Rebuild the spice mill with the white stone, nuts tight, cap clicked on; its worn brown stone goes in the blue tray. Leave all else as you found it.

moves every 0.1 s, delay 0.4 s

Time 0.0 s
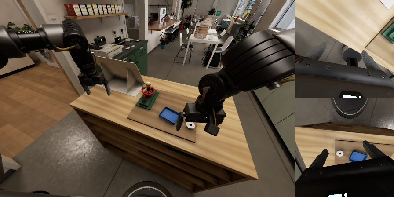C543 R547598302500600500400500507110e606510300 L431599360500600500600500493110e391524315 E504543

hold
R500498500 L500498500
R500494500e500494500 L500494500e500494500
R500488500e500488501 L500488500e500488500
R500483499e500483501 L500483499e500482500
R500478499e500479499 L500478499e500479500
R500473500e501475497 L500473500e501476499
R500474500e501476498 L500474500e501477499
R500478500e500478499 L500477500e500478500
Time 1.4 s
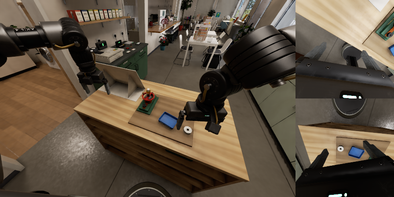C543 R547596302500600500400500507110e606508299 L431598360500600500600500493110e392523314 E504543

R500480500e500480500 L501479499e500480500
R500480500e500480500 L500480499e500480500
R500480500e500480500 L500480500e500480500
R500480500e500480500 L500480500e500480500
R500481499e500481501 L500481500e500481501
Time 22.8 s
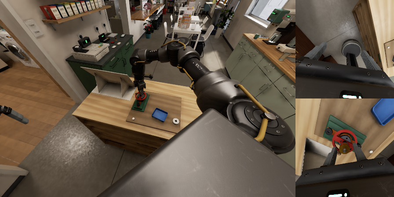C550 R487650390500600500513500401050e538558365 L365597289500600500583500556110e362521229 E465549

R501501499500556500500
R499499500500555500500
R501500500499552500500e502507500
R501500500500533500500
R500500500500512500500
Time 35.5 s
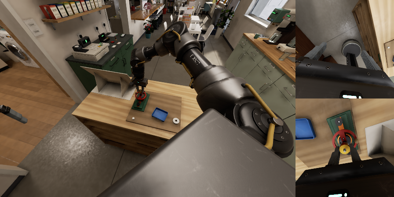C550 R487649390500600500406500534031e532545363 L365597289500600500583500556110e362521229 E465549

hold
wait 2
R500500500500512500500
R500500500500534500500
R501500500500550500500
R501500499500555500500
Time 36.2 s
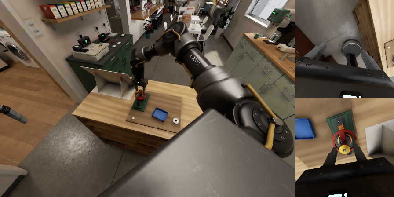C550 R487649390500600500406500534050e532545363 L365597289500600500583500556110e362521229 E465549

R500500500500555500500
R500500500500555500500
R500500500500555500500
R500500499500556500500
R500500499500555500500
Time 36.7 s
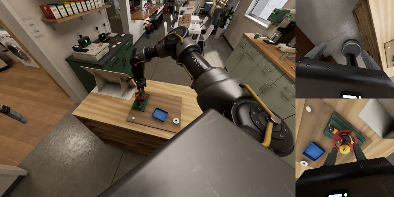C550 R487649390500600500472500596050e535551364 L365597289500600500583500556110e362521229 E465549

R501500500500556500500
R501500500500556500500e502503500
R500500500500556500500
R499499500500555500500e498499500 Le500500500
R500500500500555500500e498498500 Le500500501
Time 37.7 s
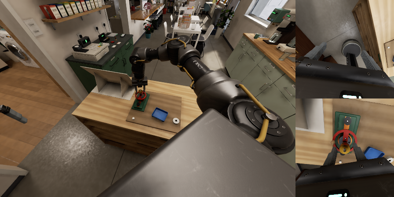C550 R487649390500600500599500490050e538557365 L365597289500600500583500556110e362521229 E465549

R500500500499555500500e499501500 Le500500500
R501500500499556500500e500499501
R500499500500555500500e498497500 Le500500499
R500500500500556500500
R500500500500555500500e500500499
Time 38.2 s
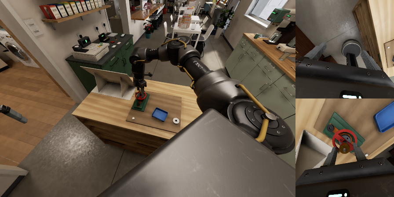C550 R487649390500600500533500406050e538557365 L365597289500600500583500556110e362521229 E465549

R501500500500555500500
R500499500500556500500e499499500 Le500500499
R501501499499556500500
R500500499500556500500
R500500500500543500500e501507501
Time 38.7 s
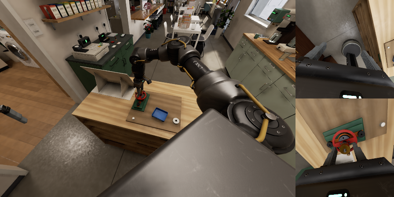C550 R487649390500600500445500417050e538558365 L365597289500600500583500556110e362521229 E465549

R500499500500522500500
R500500500
R500500500
hold
R500500500500499500460
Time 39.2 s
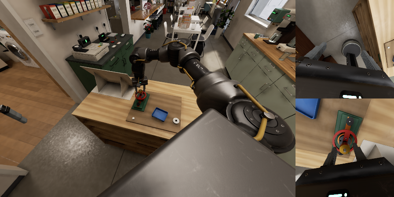C550 R487649390500600500401500483050e538559365 L365597289500600500583500556110e363521229 E465549

R500500500500500500460
R500500500500500500460
hold
R500500499500500500466
hold
R500500499500488500500
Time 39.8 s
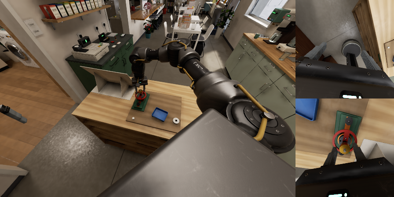C550 R487649390500600500401500483029e538560365 L365597289500600500583500556110e363521229 E465549

R500499499500466500500
R500499499500449500500e498489501
R500499499500444500500
R500499499500444500500
R500499499500444500500e497489499
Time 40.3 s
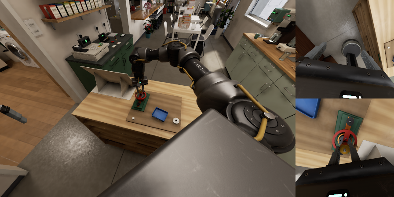C550 R487649390500600500408500462029e538559365 L365597289500600500583500556110e363521229 E465549

R500499500500445500500
R500499500500445500500e494486498
R500499500500444500500
R500499500500444500500e497494499
R500499500500445500500
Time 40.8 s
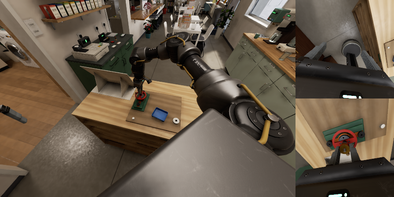C550 R487648390500600500496500400029e536553365 L365596289500600500583500556110e363521229 E465549

R500499500500445500500e500499500
R500499500500445500500e502503501
R500499500500444500500
R500499500500444500500e500500500
R500499500500444500500e501501500
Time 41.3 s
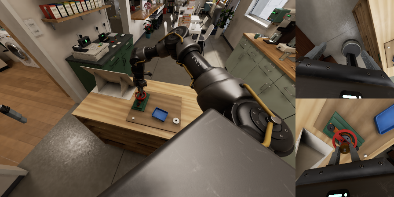C550 R487649390500600500577500437029e535549364 L365597289500600500583500556110e363521229 E465549

R500499500500444500500e501499500
R500499500500445500500e500499500
R500499500500444500500e500500500
R500499500500444500500e500499500
R500499500500444500500e500499500
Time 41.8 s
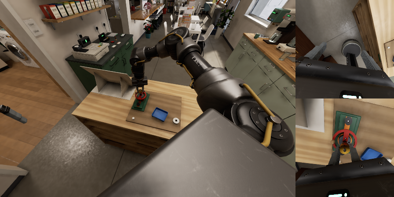C550 R487649390500600500594500534029e535549364 L365597289500600500583500556110e363521229 E465549

R500499500500445500500e500499500
R500499500500444500500e500501500
R500499500500444500500
R500499500500444500500e500499500
R500499500500444500500
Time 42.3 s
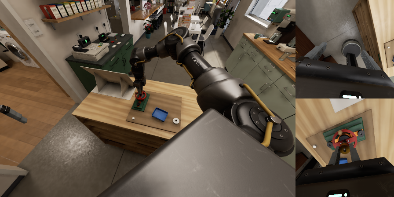C550 R487649390500600500510500600029e535550364 L365597289500600500583500556110e362521229 E465549

R500499499500445500500
R500499499500444500500
R500499499500457500500
R500500499500478500500
hold
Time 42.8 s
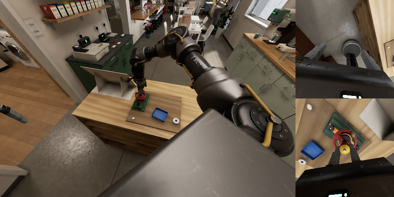C550 R487649390500600500426500567029e534548364 L365597289500600500583500556110e362521229 E465549

hold
R500500499500500500521
hold
hold
hold
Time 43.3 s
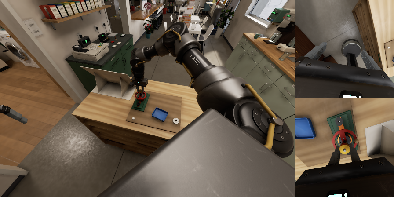C550 R487649390500600500406500533029e533545363 L365597289500600500583500556110e362521229 E465549

R501499500500504500500
R501500501500523500500
R500500501500544500500
R500500500500554500500
R500500500500556500500
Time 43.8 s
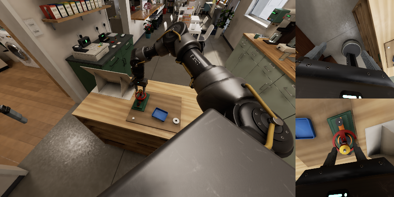C550 R487649390500600500406500535050e533546364 L365597289500600500583500556110e363521229 E465549

R500500499500557500500
R500500500500556500500
R500500500500556500500
R500500500500556500500
R501500500500556500500
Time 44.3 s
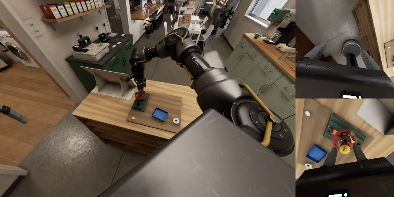C550 R487649390500600500473500596050e536552365 L365597289500600500583500556110e362521229 E465549

R501500500500556500500e503506501
R500500500500555500500e500499499
R499500499500556500500e499497500
R499499499500556500500
R500499500500557500500e500499501
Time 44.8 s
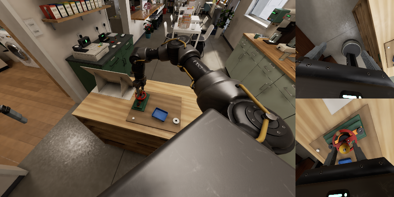C550 R487649390500600500569500572050e538557365 L365597289500600500583500556110e362521229 E465549

R501500500500556499500
R500500500500555500500e499497500
R500501499500556500500
R500499500500555500500e500498500 Le501501500
R500500500500556500500
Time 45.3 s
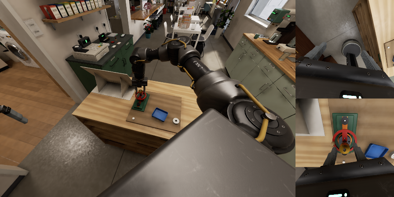C550 R487650390500600500597500477050e538559365 L365598289500600500583500556110e362522229 E465549

R500499500500556500500e499499500 Le500500499
R501500500499556500500e499497499
R500500500500556500500e499499500
R500500500500556500500e500500501
R500500499500556500500e501501501
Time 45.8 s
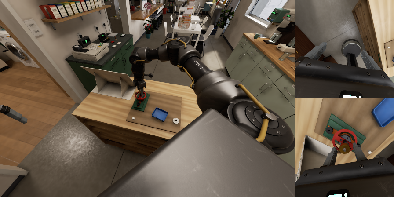C550 R487649390500600500529500404050e538557365 L365597289500600500583500556110e363521229 E465549

R501500500500556500500e500499500 Le500502500
R501500500500557500500
R499498500500556500500e500505501
R501501499499553500500
R500500500500533500500
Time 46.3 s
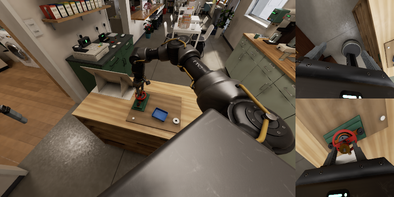C550 R487649390500600500432500426050e538556365 L365597289500600500583500556110e363521229 E465549

R500500500500512500500
hold
hold
R500500500500499500460
R501500500500500500460
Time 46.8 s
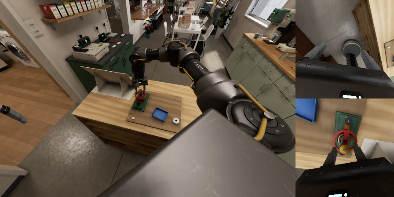C550 R487648390500600500401500489050e538559365 L365597289500600500583500556110e362521229 E465549

R501500500500500500460
R500500500500500500461
hold
hold
R500500500500496500500
R500500500500478500500
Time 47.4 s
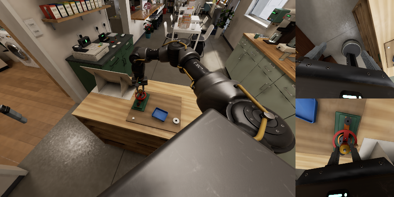C550 R487649390500600500401500489031e538560365 L365597289500600500583500556110e362521229 E465549

R500500500500458500500
R500500500500448500500e497488501
R500500500500447500500
R500500500500447500500
R500500500500446500500
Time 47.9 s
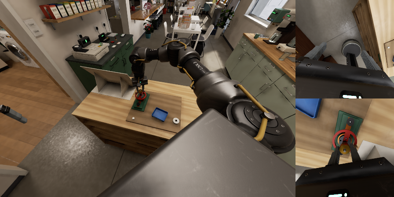C550 R487649390500600500409500458031e538558365 L365597289500600500583500556110e362521229 E465549

R500500500500446500500e497487499
R500500500500446500500
R500500500500446500500
R500500500500447500500e500495500
R500500499500447500500e500499500
